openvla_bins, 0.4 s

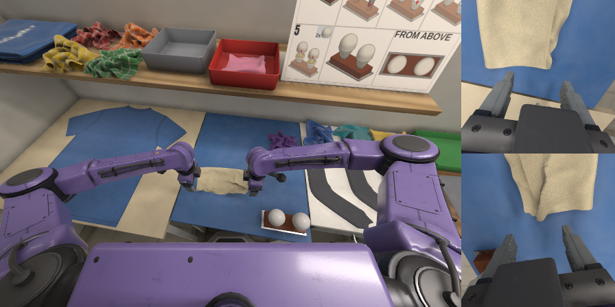R 94 136 658, 0 54 84, 8 -84 54, 70. L -162 120 668, 0 54 84, -7 84 -54, 70. Base. Head 0 57. Camera 695, 0 -54 -84

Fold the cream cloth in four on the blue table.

129 128 127 128 128 128 190 128 127 127 128 128 128 191 128 128 128 128 128
